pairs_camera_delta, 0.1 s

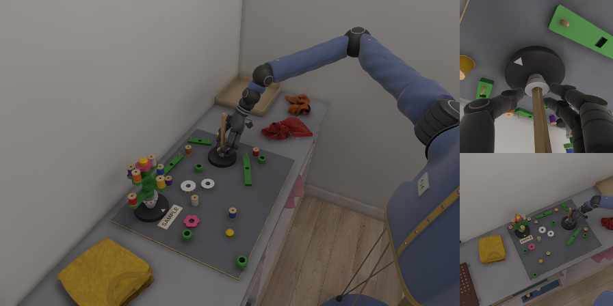R -36 -24 1441, -47 81 35, 34 53 -77, 42, tips 0 -34 177, 15 34 178, -15 27 177. Base. Camera 987, 4 -76 -65

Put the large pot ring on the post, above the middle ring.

position x=+0 y=+0 z=+0 grip=+19 thumb thumb_x=+0 thumb_y=-10 thumb_z=+0 index index_x=+0 index_y=+10 index_z=+0 middle middle_x=+0 middle_y=+15 middle_z=+1 | base forward=+0 left=+0 turn_left=+0.0
